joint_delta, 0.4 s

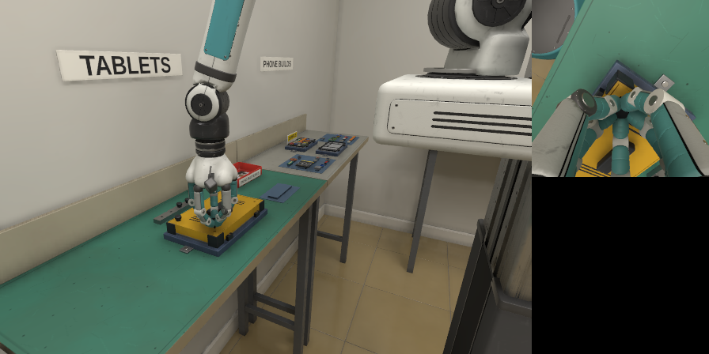R joints -19 46 116 0 18 37, 483 148 75, 0 0 -100, 95 -32 0, 9, tips 0 -11 145, 12 -4 145, 8 11 146, -7 11 146, -11 -3 145. Torso joints 866. Base. Camera 105 640 401, 43 -83 -35, -89 -46 1

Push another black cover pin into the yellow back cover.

R499521490500488500531t500531474i460515458m475461453r526465456l540513458 B500500500
